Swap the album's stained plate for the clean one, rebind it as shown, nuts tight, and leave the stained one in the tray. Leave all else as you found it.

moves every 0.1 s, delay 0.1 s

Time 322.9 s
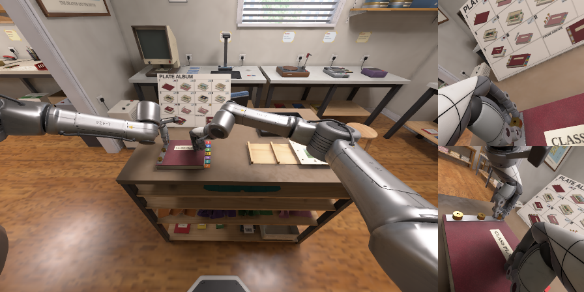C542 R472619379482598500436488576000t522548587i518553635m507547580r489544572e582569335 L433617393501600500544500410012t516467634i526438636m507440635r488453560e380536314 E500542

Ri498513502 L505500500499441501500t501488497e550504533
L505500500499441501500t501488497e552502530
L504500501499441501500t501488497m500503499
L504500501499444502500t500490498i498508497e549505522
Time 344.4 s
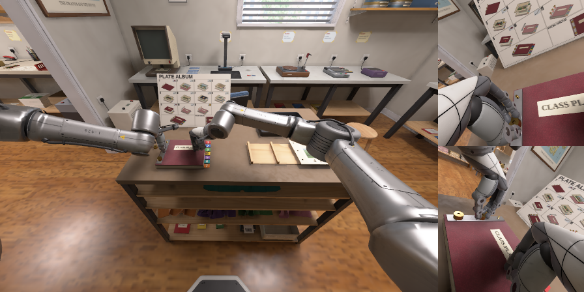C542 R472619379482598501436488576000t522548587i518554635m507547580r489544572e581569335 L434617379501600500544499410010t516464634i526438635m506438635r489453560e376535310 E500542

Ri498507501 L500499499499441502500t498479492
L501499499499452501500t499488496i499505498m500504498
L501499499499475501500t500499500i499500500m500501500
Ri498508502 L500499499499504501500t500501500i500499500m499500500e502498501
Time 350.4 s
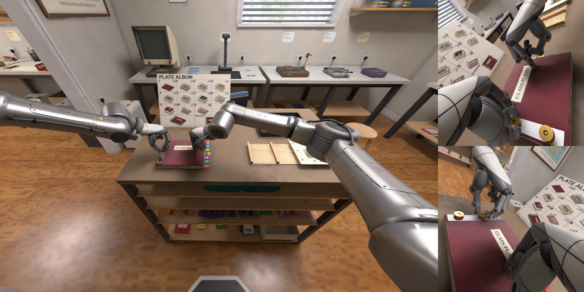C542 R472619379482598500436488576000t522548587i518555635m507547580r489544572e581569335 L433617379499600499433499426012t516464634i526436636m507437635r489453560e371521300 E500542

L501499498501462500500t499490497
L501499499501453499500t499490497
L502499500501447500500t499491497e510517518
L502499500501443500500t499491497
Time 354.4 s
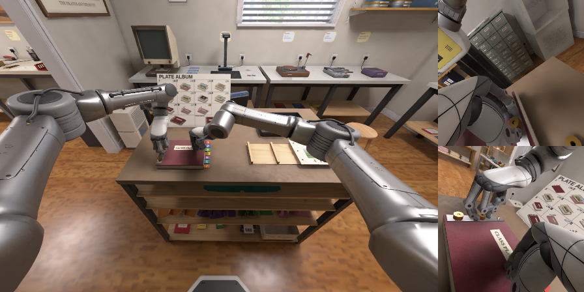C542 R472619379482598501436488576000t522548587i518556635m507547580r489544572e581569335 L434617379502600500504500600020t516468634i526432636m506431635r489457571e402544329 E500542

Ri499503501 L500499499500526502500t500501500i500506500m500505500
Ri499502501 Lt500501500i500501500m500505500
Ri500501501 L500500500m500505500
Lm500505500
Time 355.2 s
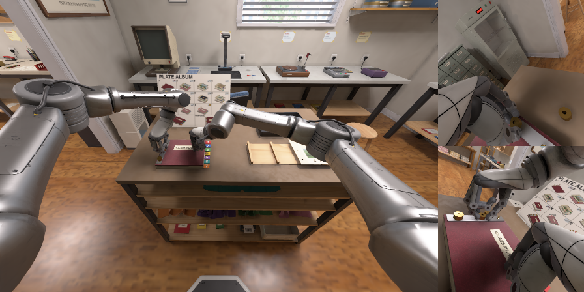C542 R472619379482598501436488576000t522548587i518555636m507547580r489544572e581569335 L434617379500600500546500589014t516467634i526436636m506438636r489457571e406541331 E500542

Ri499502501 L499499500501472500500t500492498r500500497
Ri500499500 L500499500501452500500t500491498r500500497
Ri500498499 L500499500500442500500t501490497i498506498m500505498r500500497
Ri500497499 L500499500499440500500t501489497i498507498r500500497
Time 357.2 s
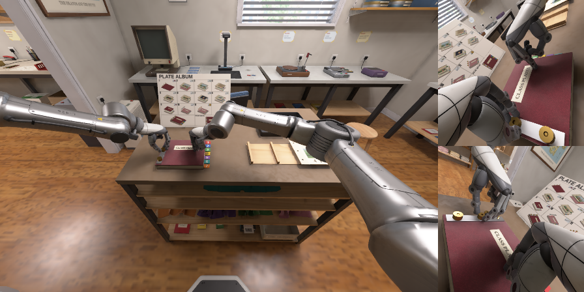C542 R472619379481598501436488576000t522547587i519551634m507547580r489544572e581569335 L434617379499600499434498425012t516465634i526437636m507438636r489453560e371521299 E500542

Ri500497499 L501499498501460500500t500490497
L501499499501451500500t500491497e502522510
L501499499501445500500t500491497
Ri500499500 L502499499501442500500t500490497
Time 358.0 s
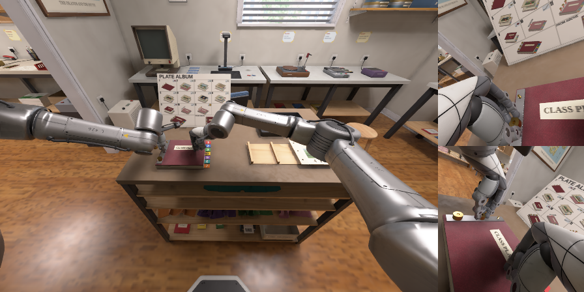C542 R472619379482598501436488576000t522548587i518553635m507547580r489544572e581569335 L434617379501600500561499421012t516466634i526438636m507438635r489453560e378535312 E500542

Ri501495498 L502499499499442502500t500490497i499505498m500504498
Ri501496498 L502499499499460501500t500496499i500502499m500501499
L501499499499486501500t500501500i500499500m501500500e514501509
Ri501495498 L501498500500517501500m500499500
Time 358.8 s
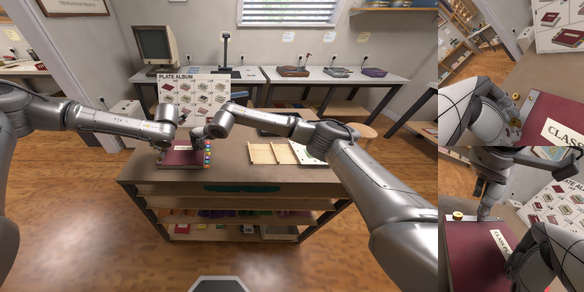C542 R472619379482598501436487576000t522548587i519553635m507547580r489544572e581569335 L434616379500600499581500442016t515468634i526436636m507436636r489453560e385535317 E500542

Ri501492497 L501499499500557499500t499509500i500490500m500489500r500503506e464499465
Ri501493498 L500499499500558499500t499507500i500490500m500490500r500503507
Ri500495498 L500499499501558498500t500502500r500502507e475493469
L500499498500554498500i499498500r500501505
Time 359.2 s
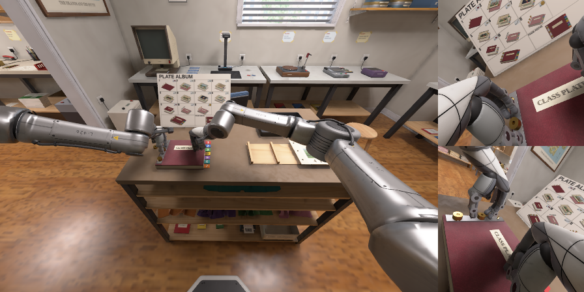C542 R472619379482598501436488576000t522548587i519552635m507547580r489544572e581569335 L434616379498600499512499401033t514476634i526426636m507426636r489456565e371533304 E500542

Ri500497499 L500498499500549498500t500498500r500500504
L501497500500542498500
L501497501500533498500e519466509
Ri500496499 L500497501500526499500e520473512
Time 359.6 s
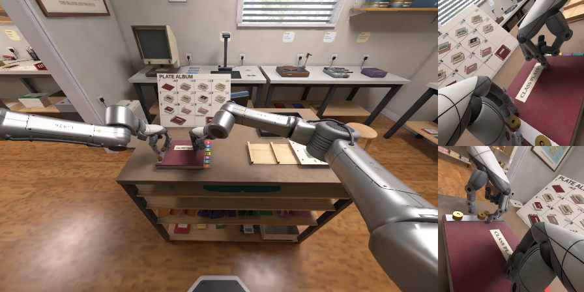C542 R472619379482598501436488576000t522547587i519551634m507547580r489544572e581569335 L434616378499600499444499417034t514475634i525424636m507424636r489456571e369526298 E500542

L499497502501523500500e509496509
L501499500500526500500e496524506
L501500498499532500500
L501499498499539500500
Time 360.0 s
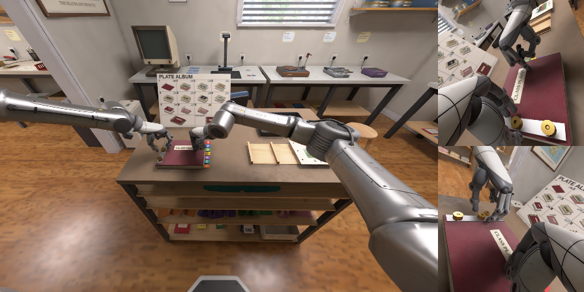C542 R472619379481598501436487576000t522548587i518552635m507547580r489544572e581569335 L433616379499600501418500443034t514474634i525424636m507424636r489456571e371523301 E500542

L502498499499545500500
L502499499499551500500e522531531
L502500499499555500500
L502501500499557500500e542524542
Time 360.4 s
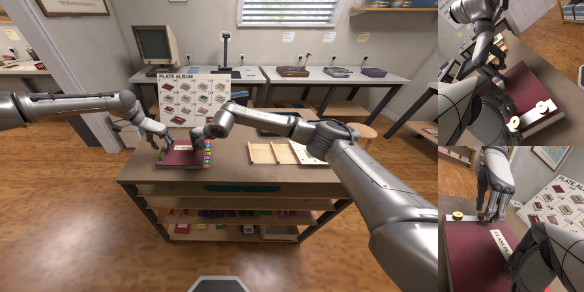C542 R472619379482598501436488576000t522548587i519552635m507547580r489544572e581569335 L434616379500600501400499501034t514474634i525424636m507424636r489456571e374537307 E500542

L501502499498558501500t500499500i500501500m500501500
L501501499499558502500t501495500i500505500m500504500e549515536
L501500499499558502500t501494500i500506500m500505500
L501499499499557502500i500506500m500506500e545507526
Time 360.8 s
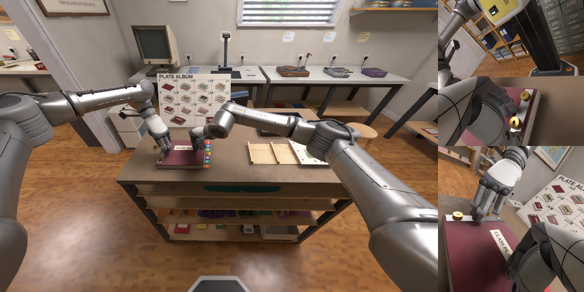C542 R472619379482598501436488576000t522548587i519552634m507547580r489544572e581569334 L434616378502600501433500574031t515473634i525426636m507425636r489456571e389545321 E500542

L501500499500557503500t501495500i500506500m500506500e539499520
L500500499500558503500t501496500i500506500m500506500e532492514
L500500500500558503500t501496500i500506500m500506500e526484509
Ri501495498 L500500500500543502500t500501500i500506500m500506500
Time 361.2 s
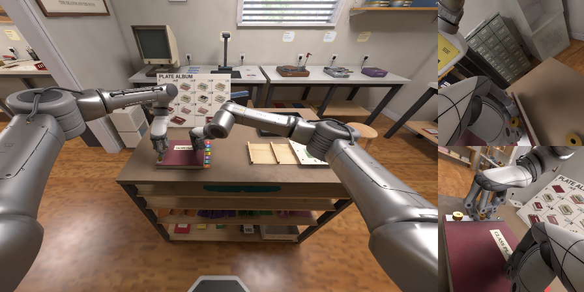C542 R472619379482598501436488576000t522548587i519552635m507547580r489544572e581568334 L434617378502600500508500600018t516467635i525434636m507432636r489456571e402544329 E500542

L500499499500521502500i500501500m500506500e510492503
Lt500496499i500504499m500501499
Ri501493498 Lt501490497i499504498m500501498r500500498
Lt501488497i499505498m500501498r500500497
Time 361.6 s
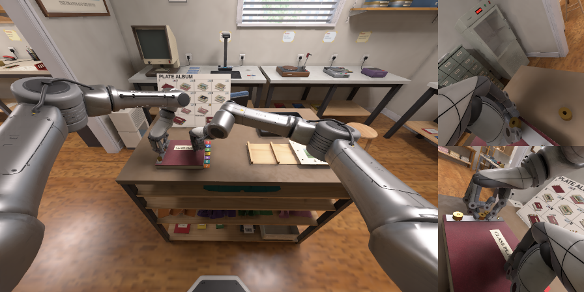C542 R472619379482598501436487576000t522548587i519552635m507547580r489544572e581569335 L434617378501600499546500589015t515468635i526436636m507437636r489456571e406539330 E500542

Lt501489497m500503498r500500497e502507502
Ri500496499 L500499500t501491498r500500497e499514501
Lt501490497i499506498m500504498r500500497e497518500
L500499499501489500500t501491498r500500497
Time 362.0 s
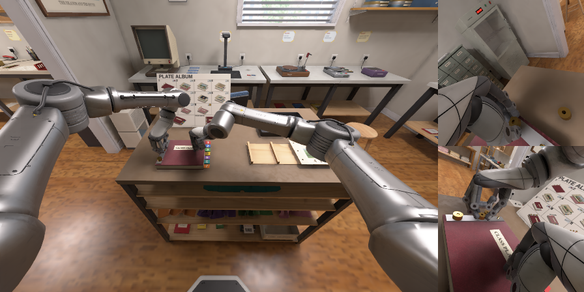C542 R472619379481598501436488576000t522547587i519551634m507547580r489544572e581569334 L434617378500600499546500589013t516465634i526436636m507436635r489456568e405541330 E500542

L500499499501467501500t501492498m500504499r500500497
L500499500500449500500t501490498r500499497
Ri501495498 L500499500500442500500t501489497i499506498m499505498r500499497
L500499499500440499500t501488497i499507498r500499497e475502488
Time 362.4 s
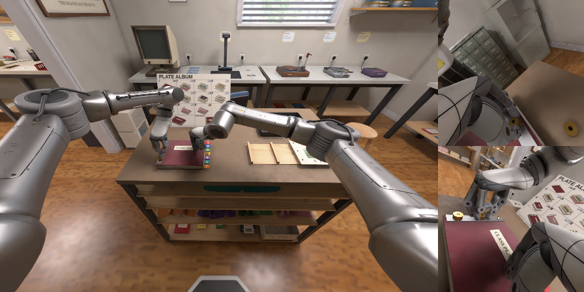C542 R472619379481598501436487576000t522548587i518552635m507547580r489544572e581569335 L434617378499600500508500600012t516465634i526437636m507436635r489456564e403546329 E500542

L500498499500440499500t501489497r500499498
L500498499500440499500t501489497m500505498e462493477
L500498499500440499500t501489497r499499499
L500498499500440499500t501489497e458487467
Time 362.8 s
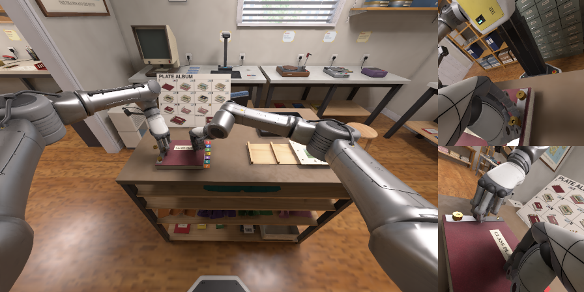C542 R472619379482598501436488576000t522548587i519552634m507547580r489544572e581568334 L434617378499600500431499572011t516464634i527437636m506437635r489454561e390544322 E500542

L500498499500442499500t501489497
L500498499501447499500t501489496i498508497e470479469
L501498499501454499500t501489496
L501498499501462499500t501489496
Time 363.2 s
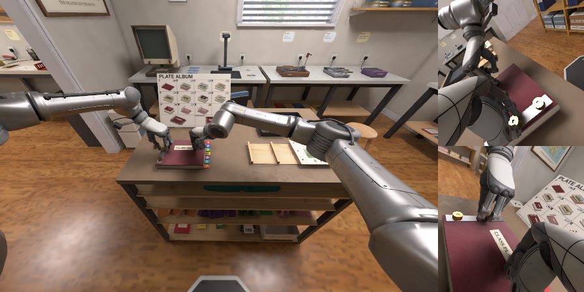C542 R472619379482598501436488576000t522548587i519552634m507547580r489544572e581568335 L434617379498600499400498499011t516464634i527436636m506437635r488454560e374537308 E500542

L501498499501467499500t501489497e494476486
Ri501494498 L500498499502469499500t501489497
L500498500502471500500t501489497m500504499
Ri501494497 L500498500501473500500t501489497
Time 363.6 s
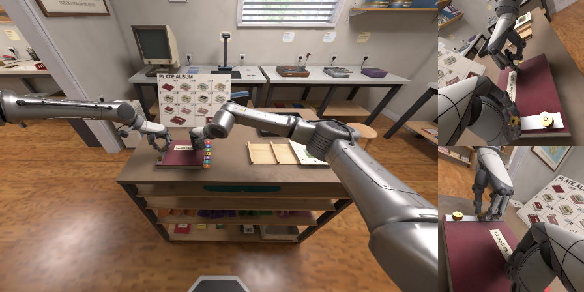C542 R472619379482598501436488576000t522548587i519552635m507547580r489544572e581569335 L434617379499600499413499451011t516464634i527436636m506437635r488454560e371526302 E500542

L501498499500475500500t501489497e502489497
L502498498500476499500t501489497
Ri500496498 L501499498501475499500t501489497
Ri501493497 L501499498501467500500t501489497
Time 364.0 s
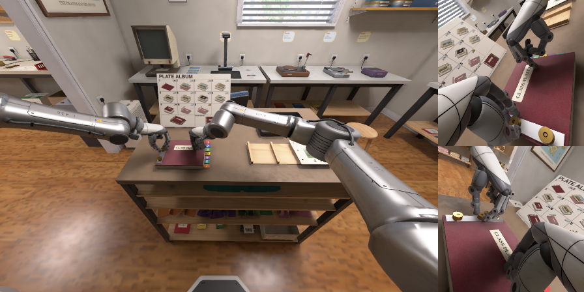C542 R472619379481598501436487576000t522548587i519552634m507547580r489544572e581568335 L434616379499600499436498423011t516464634i527436636m507437635r488454560e371521299 E500542

Ri500497499 L501498499501458500500t501489497
Ri501491497 L502499500501449500500t501489497m500504498e504520513
Ri500495498 L502499500501444500500t501489497
Ri501492497 L502499500500442501500t501489496e528506534
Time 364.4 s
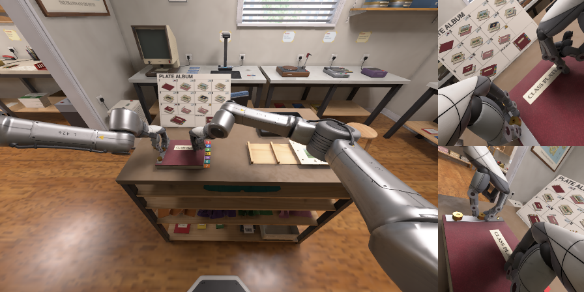C542 R472619379482598501436488576000t522548587i518552634m507547580r489544572e581569335 L434617378500600499488499401011t516464634i527436636m507437635r488454560e368532299 E500542

Ri502489495 L501499500500441501500t501488496
Ri502490496 L501499500500440501500t501488497m500503499e542502540
Ri502489495 L501499500499440502500
Ri502489495 L501499500499441502500
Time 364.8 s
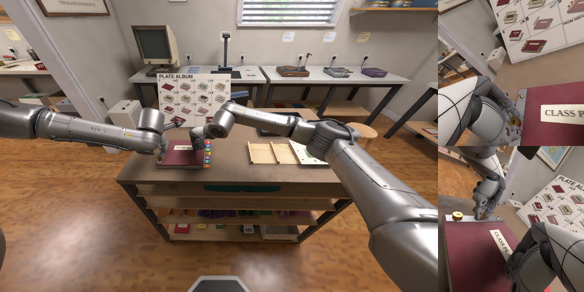C542 R472619379482598501436488576000t522548587i519549633m507547580r489544572e581569335 L434617379502600501566499425011t516466634i526438635m507438635r488454560e379534313 E500542

L502499499499447502500t501490498i499504499m500501500e539507528
L502499499499468502500t500497499i500501500m500500499
L501499500498494501500t500500499i500499500m500499500
L500498500499524500500t500501500
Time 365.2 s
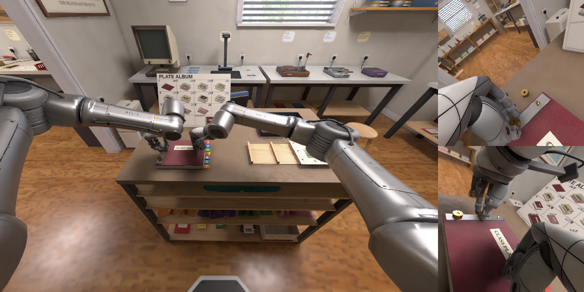C542 R472619379482598500436488576000t522547587i521541630m507547580r489544572e581569334 L434617378500600501599500484012t516466635i526438636m507437635r488454560e393536323 E500542

Ri501495498 L500498499499546500500t500501500i500499500m500499500e473494481
Ri500497499 L501498498500556500500i500498500
Ri500498499 L501499498500558500500t500502499i500496500m500497499e463495469
Ri501496498 L500500498500558500500t499506499i500491500m500492500r500501504
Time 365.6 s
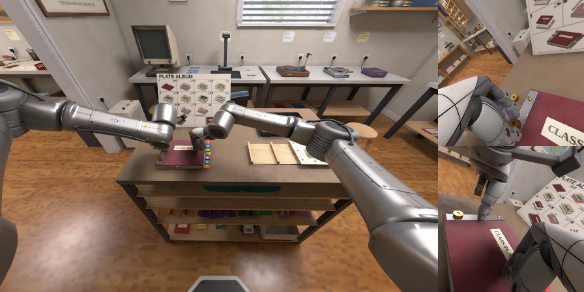C542 R472619379482598500436488576000t522546587i520542631m507547580r489544572e581569335 L434616379500600500578500437016t515469635i526437635m507436635r488454560e384535316 E500542

Ri500497498 L500501498500558499500t499508499i500489500m500489500r500501506
Ri499500499 L500501498500558499500t499505500r500501507e470497466
Ri499499499 L500499499500557499500t500501500r501501506
Ri496502500 L500498499500553498500i499498500r501501505
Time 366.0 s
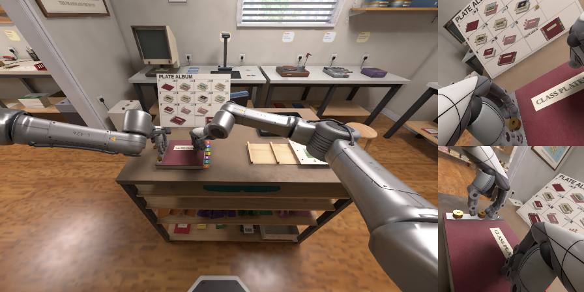C542 R472619379482598500436488576000t522545587i523542631m507547580r489544572e581569335 L434616379499600499507499400033t514475634i526426635m507426635r488455566e370533302 E500542

L500498499499548498500e502476494
Ri498504502 L501498499500540498500r500501502
Ri497505502 L502497501501531498500
L500498501500524499500e518479512
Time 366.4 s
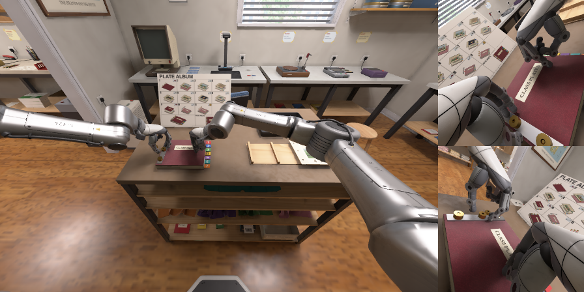C542 R472619379482598500436489576000t522547587i520541630m507547580r489544572e581569335 L434616378499600499442499419034t514474634i525424635m507424635r489456571e369524298 E500542

Ri497505502 L500498502500522500500e506502508
L502499499500527501500
L501499498499534501500
L502498499499541500500
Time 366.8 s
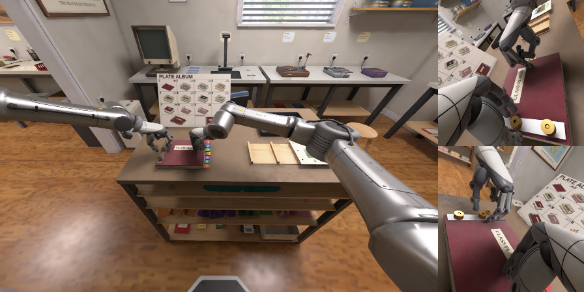C542 R472619379482598500436488576000t522547587i520542630m507547580r489544572e581569335 L433616379499600501417500444034t514474634i525424635m507424635r489457571e371523301 E500542

L502499499499547499500
L502500499499552500500e523533532
L502501499499555500500
Ri497506503 L502501500499557500500e542523539
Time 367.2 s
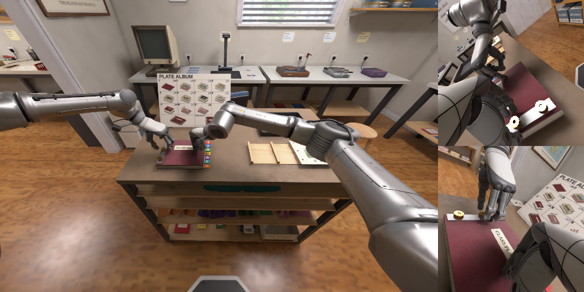C542 R472619379482598500436489576000t522547587i520542630m507547580r489544572e581569335 L434616379500600501400500505034t514474634i525424635m507424635r489457571e374538308 E500542

L501501499499558501500
L501500500499558502500t501496500i500504500m500504500e551513537
Ri497505502 L501500499499558503500
Ri497505502 L500500499499558503500i500504500m500504500e544507525
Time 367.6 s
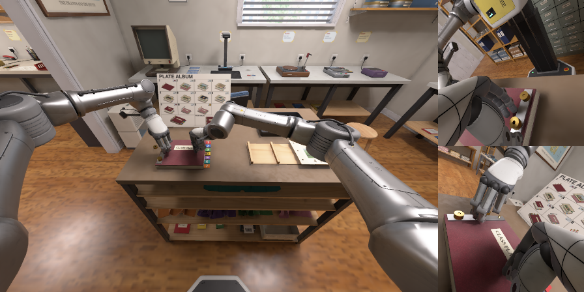C542 R472619378482598500436489576000t522547587i520542631m507547580r489544572e581569335 L434616379502600501436500576033t515474634i525425635m507425635r489457571e390545322 E500542

Ri497506502 L500501500500558502500t500497500i500504500m500504500e538499519
Ri496507503 L500501500500558502500t500497500i500504500m500504500e532491515
Ri496508503 L501500500501556503500i500504500m500504500e524482509
Ri495510504 L500499499501539503500t500497500i500505500m500504500
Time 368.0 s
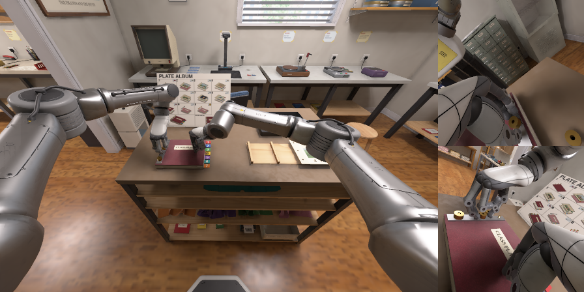C542 R472619378482598500436489576000t522547587i520542630m507547580r489544572e581569335 L434617378502600500513500599023t515469634i525430635m507431635r489457571e403544329 E500542

L500499499500518502500t500497500i500505500m500504500
Ri495510503 Lt501497500i500505500m500504500
Lt500501500i500505500m500504500
Ri495510503 Li500500499m500504500
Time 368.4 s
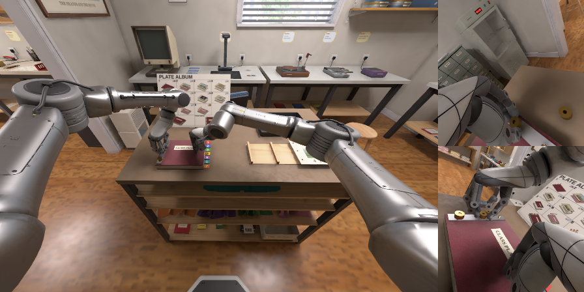C542 R472619378482598500436489576000t522547587i520543631m507547580r489544572e581569335 L434617379501600500546500589016t516467634i525435636m507435635r489457571e406540331 E500542

Ri495511503 Lt500497499i500502499m500500499
R501506501i494511503 Lt501492498i499504498m500502498r500500498
Ri494512503 Lt501491498r500500497e501507501
Ri494513503 Lt500492499m500503499r500500497e498513500
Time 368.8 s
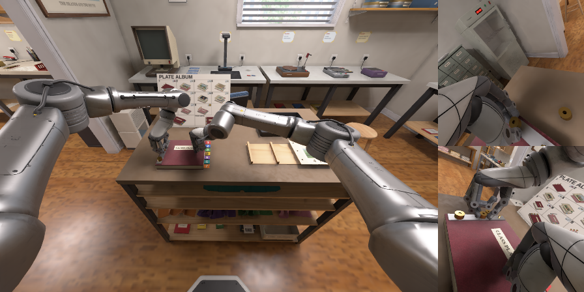C542 R472619378482598500436489576000t522546587i520545632m507547580r489544572e581569335 L434617379500600500546500589015t516467634i526436635m507436635r489457571e406541331 E500542

Ri494514503 L500500500500494500500t500493499r500500497e497518500
Ri493514504e498507499 L499499500500474500500t500493498i499505499r500500497
Ri493515504 L499500500500453500500t500493498m500504499r500500497
Ri493515504 L500500500500443500500t500493498r500500497e489503495
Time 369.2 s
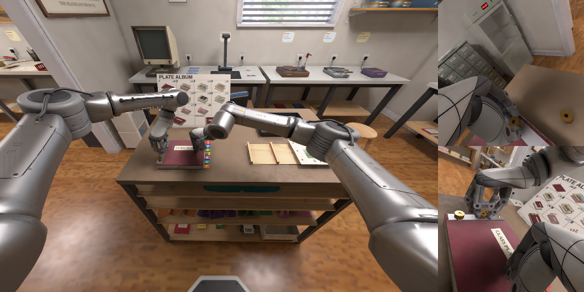C542 R472619378482598500436488576000t522546587i519546633m507547580r489544572e581569335 L434617379500600500532500595013t516466634i526436635m507436635r489457567e404546330 E500542

Ri492518504 L500499500500441500500t500492498i499505498m500504498r500499497
Ri492519504 L500499500500440500500t500490497m500505498r500499497
Ri491520504 L500499500500440499500t500491497e462495477
Ri492519504 L499499500501440499500t500490497m500504498r500499498
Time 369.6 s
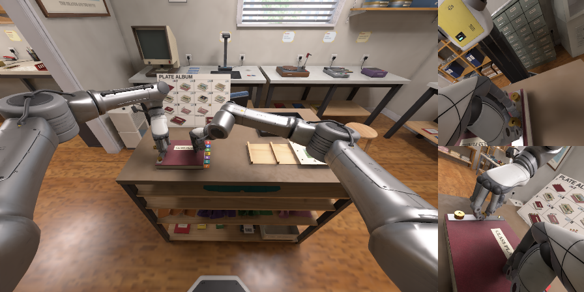C542 R472619378482598500436488576000t522547587i519548633m507547580r489544572e581569335 L434617379499600500452499588012t516465634i526437635m507437635r489456563e395546326 E500542

Ri492519503 L499499500501441499500t500491497e456486466
Ri491519503 L500498499501442499500t500491497i499506498r500499499
Ri491520503 L500498499501445498500t500491497r500498499e466478466
L500498499501452498500t500491498
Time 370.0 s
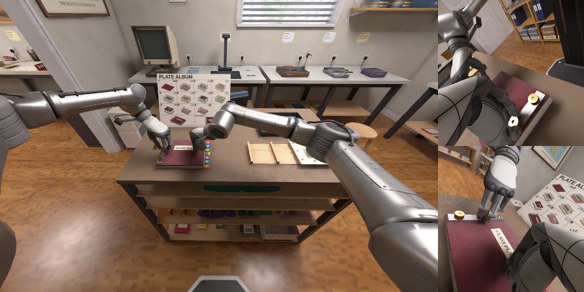C542 R472619378482598500436488576000t522547587i519550634m507547580r489544572e581570335 L434617379498600500403498523012t516465634i526437635m507437635r489455561e378540313 E500542

Ri491520503 L500498500501459499500t500491498
Ri491520503 L500499500501465499500t500491498
L500499500501469499500t500491497e498474489
L500499500501472500500t500491497
